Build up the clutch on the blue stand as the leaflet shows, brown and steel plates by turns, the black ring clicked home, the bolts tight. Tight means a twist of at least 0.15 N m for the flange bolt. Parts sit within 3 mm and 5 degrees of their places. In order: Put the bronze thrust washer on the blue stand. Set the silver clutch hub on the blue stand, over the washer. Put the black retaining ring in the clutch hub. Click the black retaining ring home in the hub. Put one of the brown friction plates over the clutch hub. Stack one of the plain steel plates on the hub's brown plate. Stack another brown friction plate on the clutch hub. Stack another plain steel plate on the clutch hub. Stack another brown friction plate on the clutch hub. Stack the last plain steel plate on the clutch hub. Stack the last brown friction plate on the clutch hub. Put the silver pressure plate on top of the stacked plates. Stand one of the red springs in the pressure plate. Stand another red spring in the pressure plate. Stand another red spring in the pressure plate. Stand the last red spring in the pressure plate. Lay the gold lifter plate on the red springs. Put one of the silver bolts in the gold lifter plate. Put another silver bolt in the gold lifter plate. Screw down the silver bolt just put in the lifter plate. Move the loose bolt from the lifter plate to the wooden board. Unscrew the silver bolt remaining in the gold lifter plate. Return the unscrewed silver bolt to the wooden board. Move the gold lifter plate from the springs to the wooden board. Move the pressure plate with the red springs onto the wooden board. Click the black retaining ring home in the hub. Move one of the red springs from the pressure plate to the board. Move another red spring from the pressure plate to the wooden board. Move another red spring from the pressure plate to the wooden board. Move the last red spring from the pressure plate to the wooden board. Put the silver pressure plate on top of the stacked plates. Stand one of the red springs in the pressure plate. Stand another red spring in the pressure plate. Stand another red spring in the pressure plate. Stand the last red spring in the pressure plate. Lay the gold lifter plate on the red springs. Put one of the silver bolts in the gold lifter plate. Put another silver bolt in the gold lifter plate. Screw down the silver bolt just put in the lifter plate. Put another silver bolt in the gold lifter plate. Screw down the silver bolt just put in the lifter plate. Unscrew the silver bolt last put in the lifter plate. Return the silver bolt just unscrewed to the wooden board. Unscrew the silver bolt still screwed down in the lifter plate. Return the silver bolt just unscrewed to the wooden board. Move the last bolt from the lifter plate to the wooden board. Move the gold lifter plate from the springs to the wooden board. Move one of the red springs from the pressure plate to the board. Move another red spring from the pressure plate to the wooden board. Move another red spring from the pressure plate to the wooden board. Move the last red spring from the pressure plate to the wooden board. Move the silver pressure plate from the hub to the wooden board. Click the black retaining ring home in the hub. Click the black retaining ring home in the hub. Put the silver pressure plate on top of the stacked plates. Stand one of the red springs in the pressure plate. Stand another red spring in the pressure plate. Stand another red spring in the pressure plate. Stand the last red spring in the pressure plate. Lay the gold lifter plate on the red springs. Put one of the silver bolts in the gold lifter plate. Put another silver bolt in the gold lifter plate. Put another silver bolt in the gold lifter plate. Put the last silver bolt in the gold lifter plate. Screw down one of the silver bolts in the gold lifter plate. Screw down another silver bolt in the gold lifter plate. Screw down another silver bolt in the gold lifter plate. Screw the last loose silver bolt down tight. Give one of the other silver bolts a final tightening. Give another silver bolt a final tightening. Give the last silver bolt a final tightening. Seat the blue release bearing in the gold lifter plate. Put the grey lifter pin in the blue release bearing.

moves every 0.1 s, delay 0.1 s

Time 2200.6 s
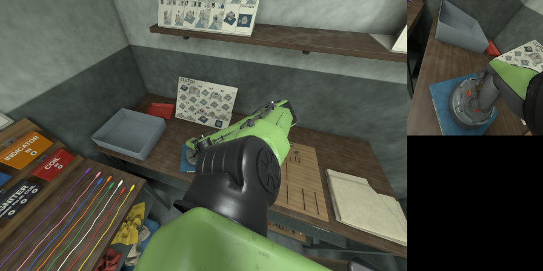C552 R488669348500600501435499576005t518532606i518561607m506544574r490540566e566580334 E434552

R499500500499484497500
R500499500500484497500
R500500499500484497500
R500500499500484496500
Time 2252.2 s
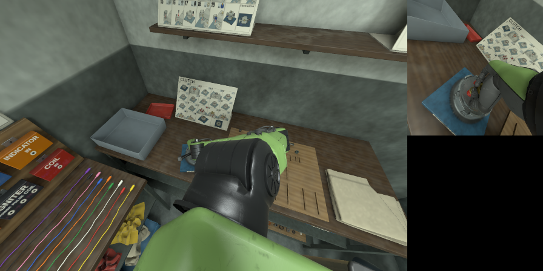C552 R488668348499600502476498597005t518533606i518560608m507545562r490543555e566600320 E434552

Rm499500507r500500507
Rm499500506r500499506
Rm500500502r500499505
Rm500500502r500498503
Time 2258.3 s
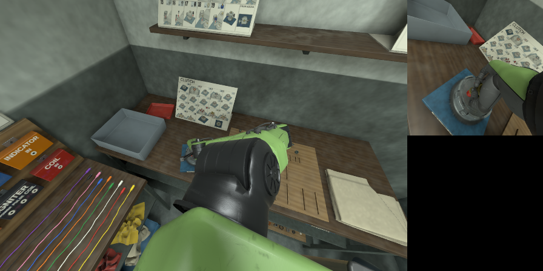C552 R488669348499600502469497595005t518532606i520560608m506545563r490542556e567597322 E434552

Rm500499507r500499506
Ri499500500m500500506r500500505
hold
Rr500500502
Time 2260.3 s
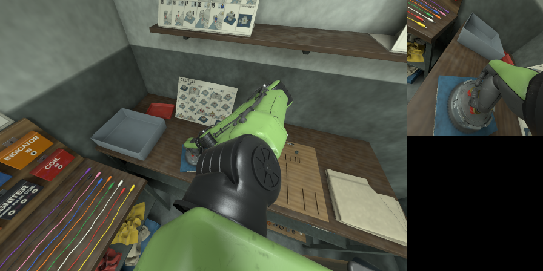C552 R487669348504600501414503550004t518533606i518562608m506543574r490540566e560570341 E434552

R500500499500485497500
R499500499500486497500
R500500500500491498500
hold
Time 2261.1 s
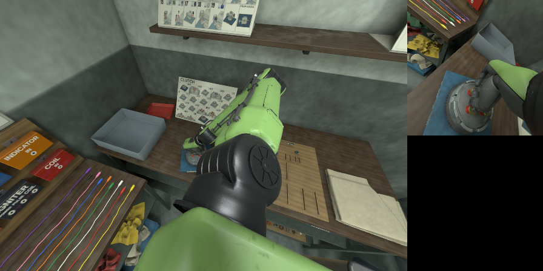C552 R487669348508600502405507530002t518535606i518560608m506543574r490540566e553563347 E434552

Rt500497501i500495500
Ri500497500
Rt501500499i501498499
Rt501504498i501497497m500500497r500500497
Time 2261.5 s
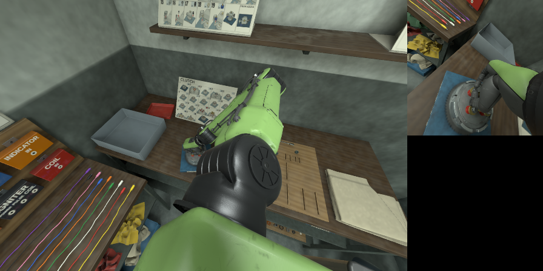C552 R487669348508600502405507530001t517533607i518556608m506543574r490540566e553563347 E434552

Rt501506497i501495497
R500500500500501500500t500505498m500500497r500500497
R500500500500507501500t500503499i500496498m500500497r500500497
R501500500500513502500m500500497
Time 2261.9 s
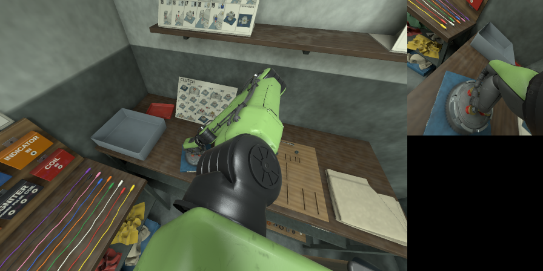C552 R487669348508600502405507531000t518535606i519556608m506543571r490540563e554563346 E434552

R501501500500516503500m500500497r500500497
R501501501500517504500m500500497r500501498
R501501500500518503500r500501498
R501501500500517503500i501495497m500501498r500501498
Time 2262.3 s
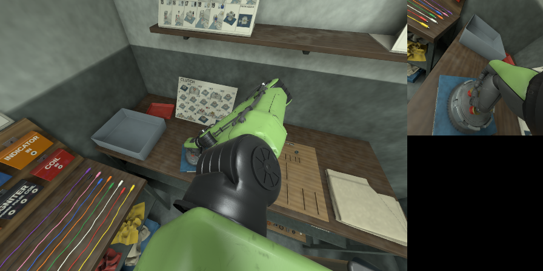C552 R487669348503600500415503553000t518535606i518556608m507543567r490541559e559569342 E434552

R500501501501517503500t500504498i501494497m500501498r500501498
R501500501501517503500t500505498i501493496m500501498r500501498
R501500500501517502500t500506498m500501498
R501500500501517502500t500507498i501492496r500501499
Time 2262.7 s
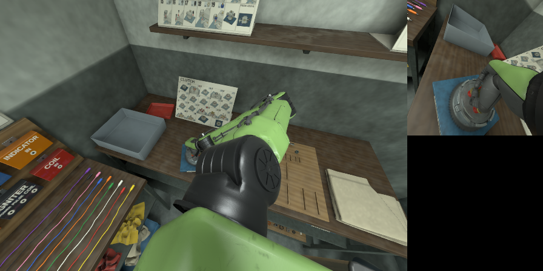C552 R487669348500600501432499573000t518535606i518556608m507545564r490542557e565576336 E434552

R501500500501517501500i502492495m500500499
R501500500501517500500
R501500501501517500500t500506497
R501500501500517500500
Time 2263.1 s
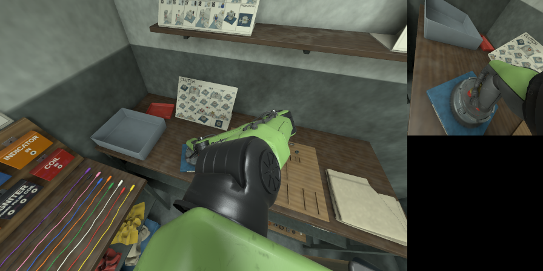C552 R488668348499600503453497588000t518536606i519557609m507545563r490543556e568588328 E434552

R501500501500517500500
R501500501500516499500t500504498i501493496
R501499501500510499500t500502499i500498499
Rt500499500i500501500
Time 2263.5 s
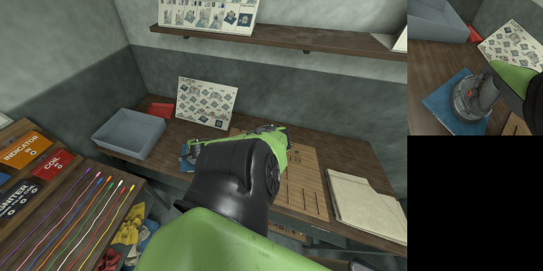C552 R488668348500600502475498597000t518536606i520556608m507545563r490543556e567599320 E434552

R500500500t500498500i500503500
R500500500t500496500i500504500
Rt500498500i499505500m500499503r500499503
Rm500499507r500498506
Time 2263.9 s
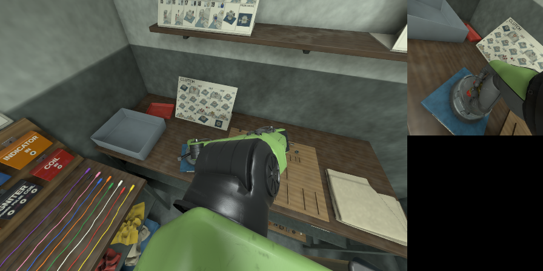C552 R488668348500600503476498597004t518533606i520559608m507545563r490543556e566600320 E434552

Rm500498507r500497507
Ri499500500m500500506r500499505
Rm500500505r500499504
Rt499499501
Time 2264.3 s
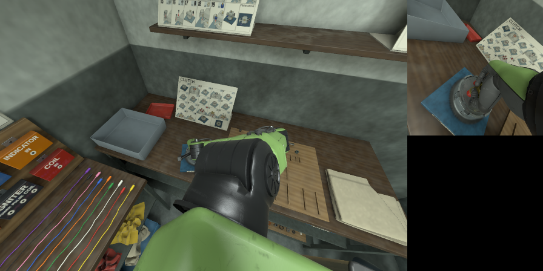C552 R488668348500600503476498597004t518533606i518562608m507543571r490540564e566600320 E434552

hold
hold
R500500500500493501500
R499500500500486501500
R499501500500483501500
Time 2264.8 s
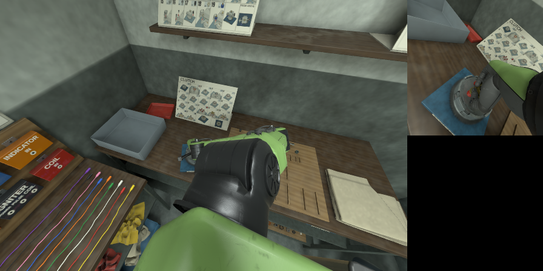C552 R488668348500600503472497596005t517532607i518562608m507543574r490540566e567598321 E434552

R499501500500483501500
R499500499499483500500
R499500499499483500500
R500501499499483499500
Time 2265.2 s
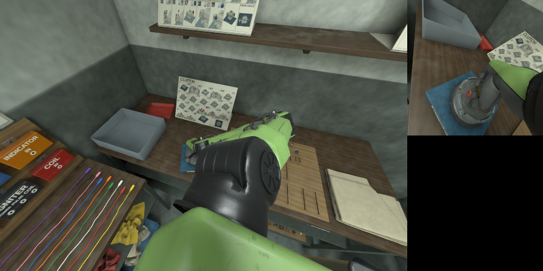C552 R487669348498600502449497586005t517532607i518562608m507543574r490540566e568587328 E434552

R500500500499483498500
R500499499499483498500
R500500499499483497500
R500500500499483497500
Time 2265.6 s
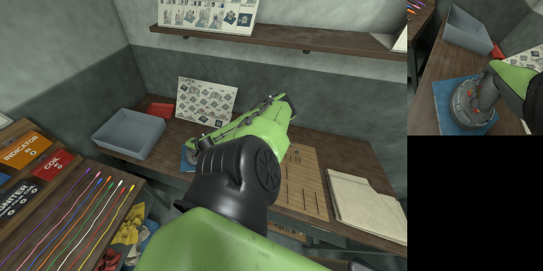C552 R487669348500600500428500570005t517532607i518562608m507543574r490540566e564576337 E434552

R500499500500483497500
R500499500500483496500
R500499500501483496500
R499500500501483496500
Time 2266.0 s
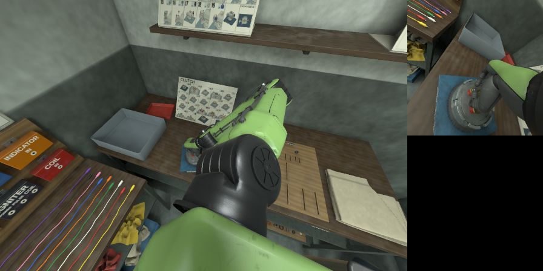C552 R488669348505600501413504549005t517532607i518562608m507543574r490540566e558567343 E434552

R499499499501485496500
R499499499501491498500
hold
hold
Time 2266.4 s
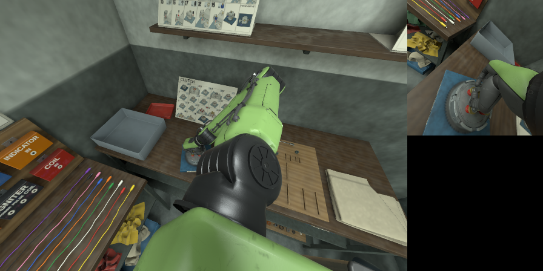C552 R488669348510599504405508530005t517532607i518562608m507543574r490540566e553562347 E434552

R501500500500500500500t500504500i500495500
Rt501505500i501494500
hold
Rt500502500i501494500
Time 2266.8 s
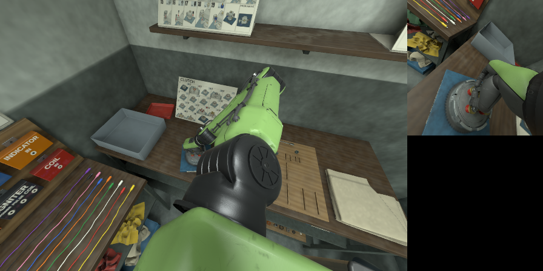C552 R488669348510599504405508530001t517535607i518558609m507543574r490540566e553562347 E434552

Rt500499499i500497498
Rt500502497i501495496m500500498r500501498
Rt501506495i502493494m500500497r500500497
Rm500500497r500500497
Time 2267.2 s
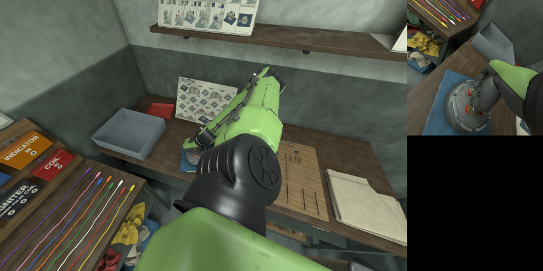C552 R488669348510599504405508530000t517535606i518557609m507543574r490540565e553562347 E434552

Rt500507497i501491496m500500497r500500497
R500499499t500507497m500500497r500500497
R500499499500501500500m500500497
R501500500499506501500m500500497r500501497
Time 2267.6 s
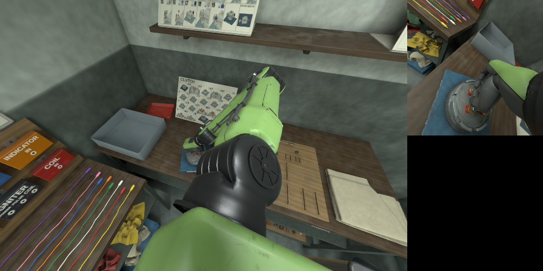C552 R488669348510599504405508530000t518536606i518556609m507543569r490540561e553562347 E434552

R501500500499512503500
R501500500499516504500m500500497r500501497
R502500500499516504500
R501501500499516504500
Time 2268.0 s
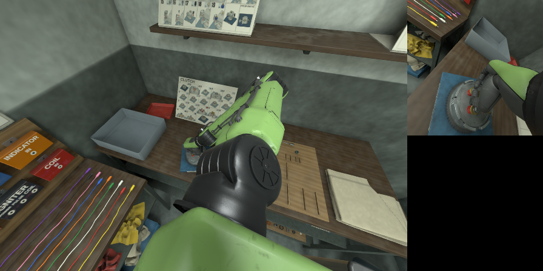C552 R488669348507600501410506544000t518536606i518556609m507543566r490541558e556565345 E434552

R501501499500516504500m500501498r500501499
R501501499500516503500
R501501500501516503500
R501501500501516503500
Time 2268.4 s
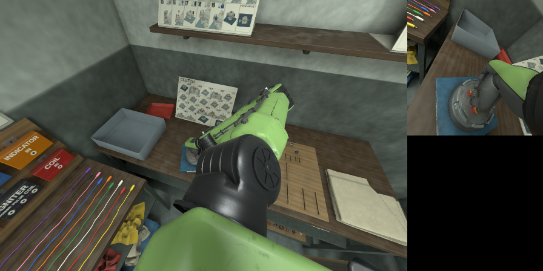C552 R488669348502600500423501564000t518536606i518556609m507544564r490542556e562573339 E434552

R501501499501516502500
R500501500501516502500
R500500500501516501500
R501500500501516500500
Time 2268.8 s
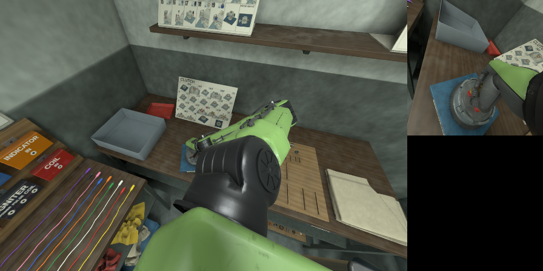C552 R488669348498600501441498580000t518536606i518556609m507544563r490542556e567582332 E434552

R500500500501516500500t501506498i502491494m500501499r500501499
R501500500500516500500
R501500500500515500500t500505498i501493495
R500500500500509499500t500501499i501497498m500499501r500499501
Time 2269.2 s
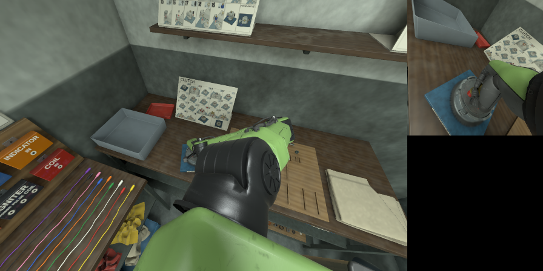C552 R488669348498600502461497592000t518536606i518556609m507545562r490543555e568593324 E434552

Rt500499500i500501500r500499501
Rt500497500i500502500
Rt500496501i499504500
Rt500497500
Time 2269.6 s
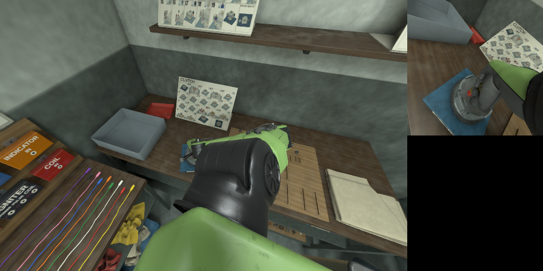C552 R488669348499600502469498595001t518535606i518558609m507544563r490542556e567598321 E434552

Rt500499500i499504500m500500502r500500501
Rm500499506r500499505
Ri500501499m500499507r500498506
Rm500499507r500498506
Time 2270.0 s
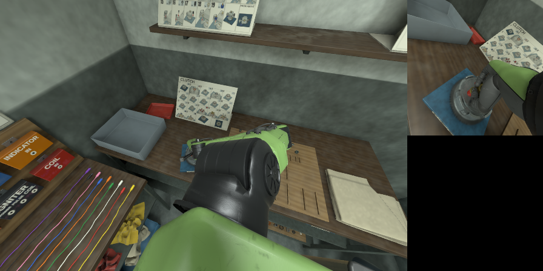C552 R488669348499600502469497595005t518533606i518562609m507544566r490542558e567597321 E434552

Ri500499499m499500505r500499505
Rt500500501
Rr500500502
R500500500500499500500m500501501r500500501
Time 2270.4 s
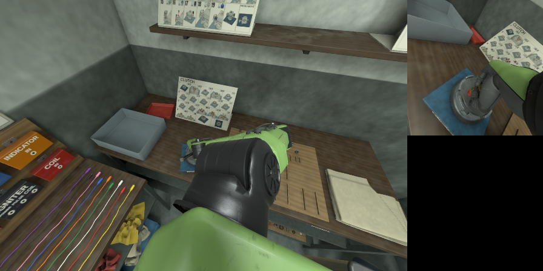C552 R488669348499600502469497595005t518533606i518562608m506543573r490540565e567597321 E434552

R500500500500494501500
R500500500500488501500
R499500501500485500500
R499500500500484500500
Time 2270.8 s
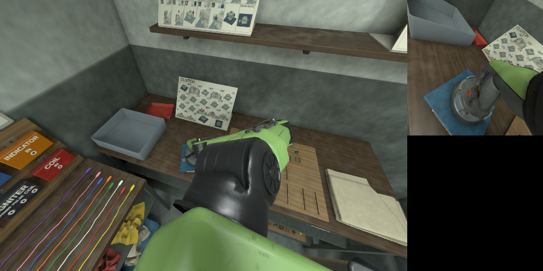C552 R488669348498600502460497592005t518533607i518562608m506544574r490540566e568593324 E434552

R499500500499484500500
R500501500499484499500
R500501500499484499500
R500500499499484499500
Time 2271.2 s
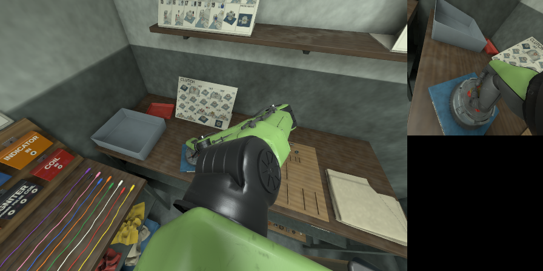C552 R487669348498600501439498579005t518533607i518562608m506544574r490540566e567583331 E434552

R500499500499484498500
R499499500499484497500
R499500500500485497500
R500500500500485497500
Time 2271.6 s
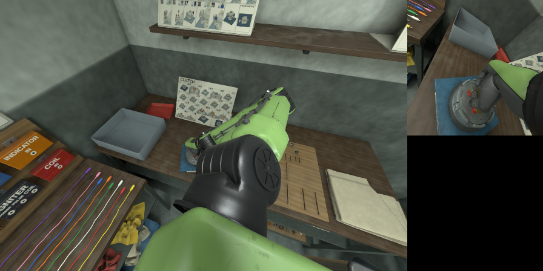C552 R487669348502600500422501563005t518533607i518562608m506544574r490540566e562573339 E434552

R500499499500484497500
R500499499500484497500
R499500500500484497500
R499500500501486497500
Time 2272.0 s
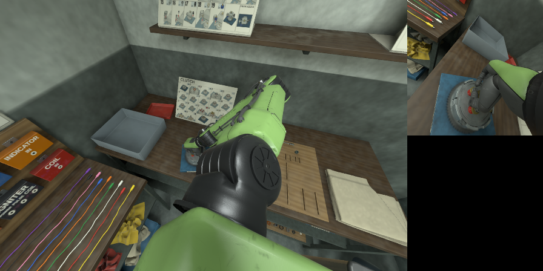C552 R487669348506600501410505543005t518533607i518562608m506544574r490540566e557566344 E434552

R499500500501491497500
R500500499500497499500
hold
Rt500504500i501496500
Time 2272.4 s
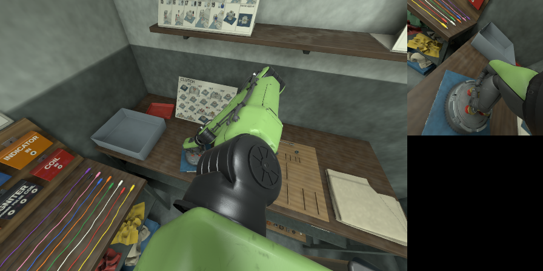C552 R487669348509600503405508529005t518533607i518562608m506544574r490540566e553562347 E434552

Ri501495500
Rt500504500i501495500
Ri500495500
Rt500498499i500499499
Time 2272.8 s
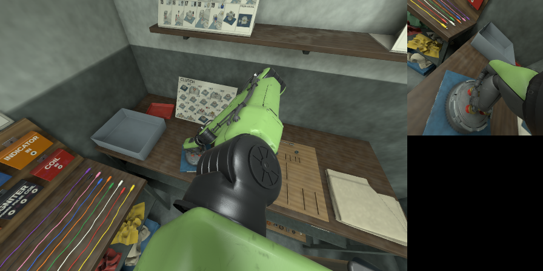C552 R487669348509600503405507530000t518536607i519558608m506544574r490540566e553563347 E434552

Rt500501498i500497498m500500499r500500499
R500500500t500504496i501494496m500500497r500500497
Rt500506496i501493496
Rt501506497m500500497r500500497
Ri501493497m500500497r500500497
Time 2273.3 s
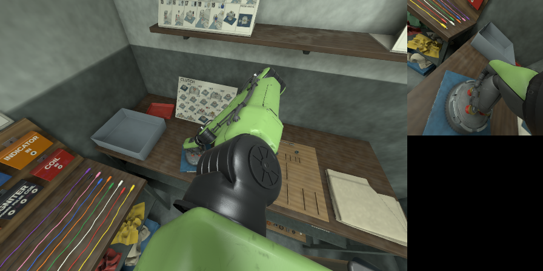C552 R487669348509600503405507530000t518535605i519557608m506544571r490540563e553562347 E434552

R500500500500501500500t500503499i501495498m500500497
R500500500500507501500t500502499i501496498m500500497r500500497
R501500500499514503500m500500497r500501498
R501500500499517504500m500500497r500501498
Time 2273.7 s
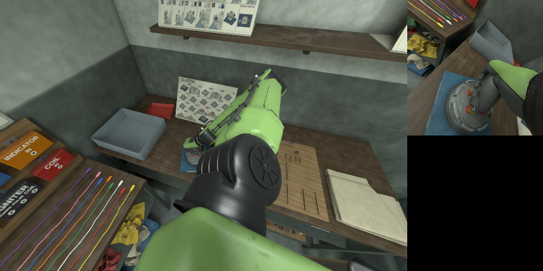C552 R488669348508600502407506536000t518535606i519556608m506544567r490540560e554563346 E434552

R501500500500517504500t500503499r500501499
R501500500500516503500r500501499
R500500500500517503500m500501499r500501499
R500500500501517503500
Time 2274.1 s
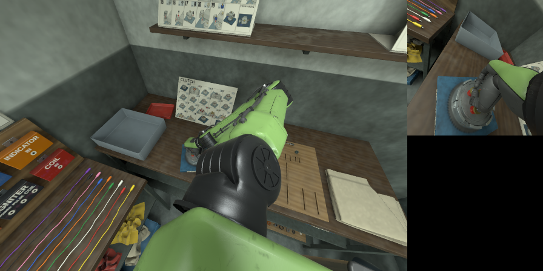C552 R487669348503600500419502559000t518535606i519557608m506544565r490542558e560570341 E434552

R500500500501517503500
R501500500501517502500m500500501
R500500500501517502500
R500500500501517501500
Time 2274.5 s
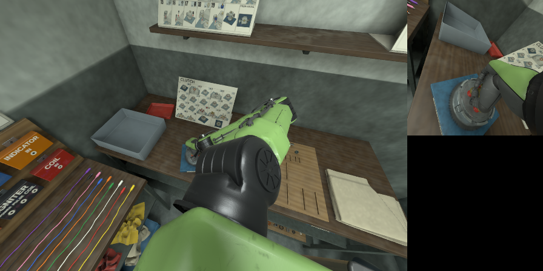C552 R488669348499600501437498578000t518535606i519557608m506545565r490542557e566579334 E434552

R501500500501517501500
R501499500501516500500m500500499
R501499500501517500500i500495498r500501499
R500499500500517500500i501495497m500500498
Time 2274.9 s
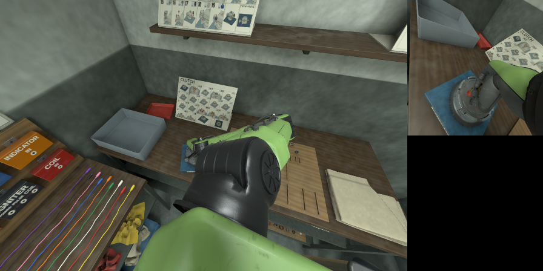C552 R488669348498600502458497591000t518535606i519556608m506545565r490542557e568590326 E434552

R500500500500516500500i500496498m500500499
R500500500500509500500t500501499i500499499m500500501r500499500
R501499500500503500500t500499500i500501500m500500501r500499501
Rt500498500i500503500
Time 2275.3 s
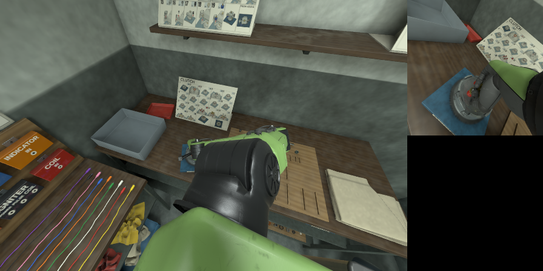C552 R488669348499600502476498597001t517535606i519556608m506545564r490542557e567599320 E434552

R500500500t500496500i500504500
Rt500498500i499504500m500499504r500499503
Rm500500506r500499505
Rm500499507r500499506
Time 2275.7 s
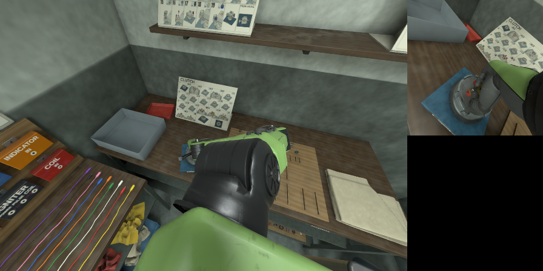C552 R488669348499600502476498597005t517532606i518561608m506544567r490541559e567599320 E434552

Rm500500505r500499505
Rm500499503r500499504
Rm500500502
R500500500500499499500r500500501
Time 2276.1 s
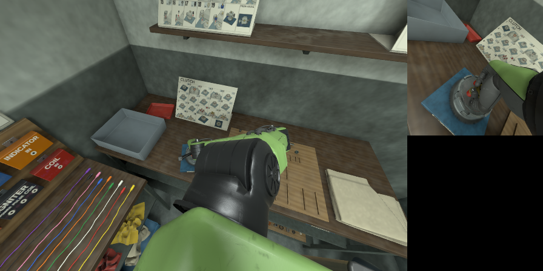C552 R488669348499600502476498597005t517532606i518561608m506543573r490540565e567599320 E434552

R499500500501494499500
R499500500501490500500m500500501
R499500500500487500500
R499501499500486500500
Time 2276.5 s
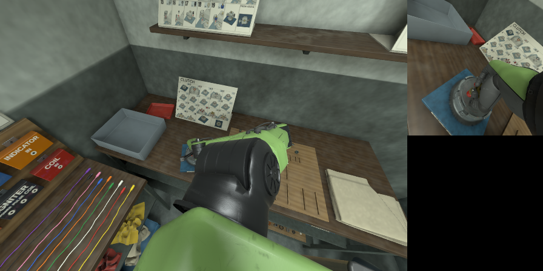C552 R488669349499600503466497594005t517532606i518561608m506543574r490540566e567597322 E434552

R499501499500487500500
R499500499500487500500
R500501500499487500500
R500501500499488500500
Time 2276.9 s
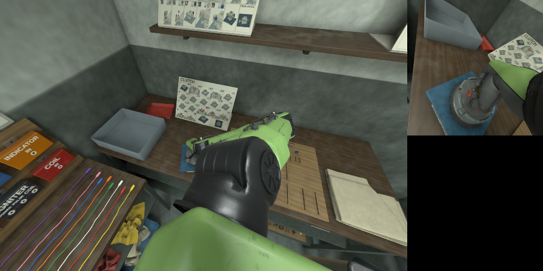C552 R487669348499600503447497585005t517532606i518561608m506543574r490540566e568589327 E434552

R500500500499492500500
hold
hold
R500500499t500504501i500496500
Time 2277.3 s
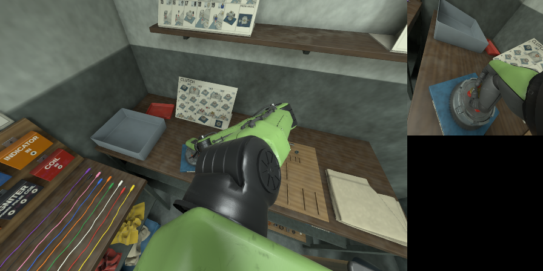C552 R487669348498600501440498580005t517532606i518561608m506543574r490540566e567583331 E434552

Ri501495500
Rt500504500i501495500
Rt500501500i501495500
Rt500497500i500497500
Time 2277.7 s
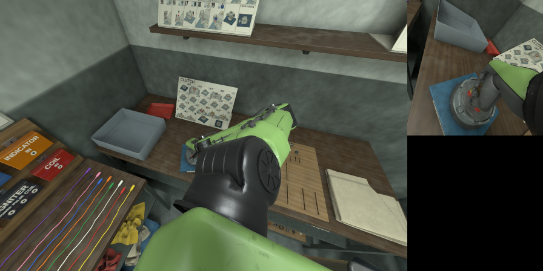C552 R487669348498600501440498580000t517535607i519557608m506543574r490540566e567583331 E434552

Rt500500498i500498498m500500499
Rt500503497i500497497m500500497r500501498
Ri501496498r500500497
R500500500500501500500t501504499i501495498m500500497r500500497
R500500500501505500500t501505499m500500497r500500497
R500500500501508500500t501506498i501494497m500500497r500500497
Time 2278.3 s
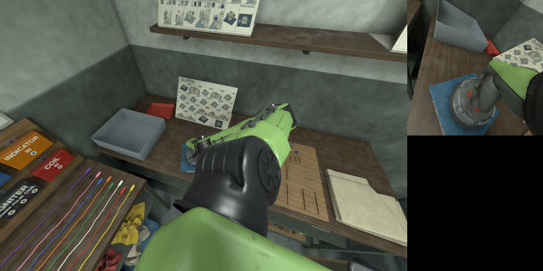C552 R487669348498600502440498580000t517535606i519556608m507543571r490540563e567583331 E434552

R500500500501510500500i501493496m500500497r500500497
R500500500500511500500t501507497i501492496m500500497r500500497
R501500500500511500500
R501500500500510500500t501508496i502491495m500500497r500501498
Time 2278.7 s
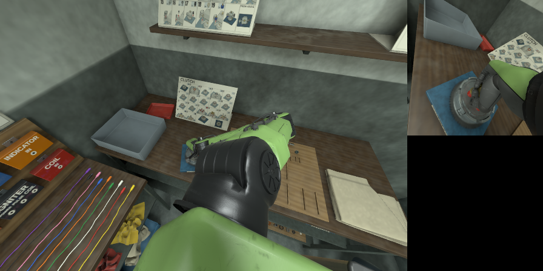C552 R488669348499600503452497588000t517535606i519556608m507543567r490540559e568590326 E434552

R500500500500506500500
hold
Rm500501498r500501498
R500500500500500500500
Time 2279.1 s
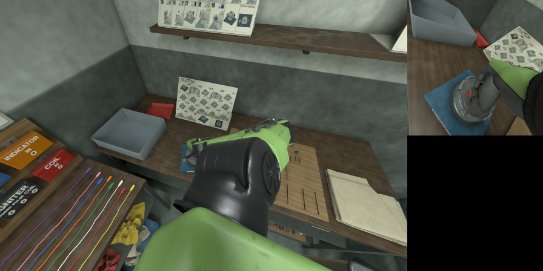C552 R488669348499600503461497592000t518535606i519556608m507543564r490541558e568594323 E434552

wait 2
Rt500504498i500496497
Rt500501500i500499500
Rt500498500i500501500
Rt500497500i500503500
Rt500495501i500504500
